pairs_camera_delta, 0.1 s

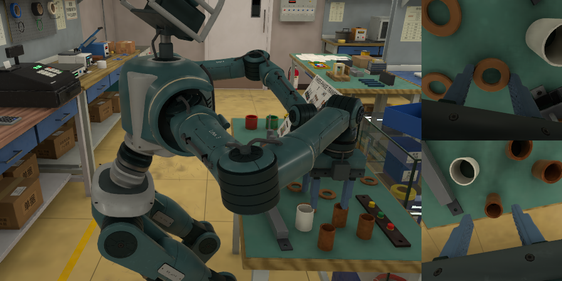R 260 136 782, -1 93 37, 100 2 -1, 56. L 247 126 1032, -1 93 37, -69 -27 67, 50. Base. Camera 525, 0 -93 -37

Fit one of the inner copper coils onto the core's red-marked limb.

R: position x=+0 y=+0 z=+0 | L: position x=+1 y=-30 z=-10 grip=-4 | base forward=+0 left=+0 turn_left=+0.0
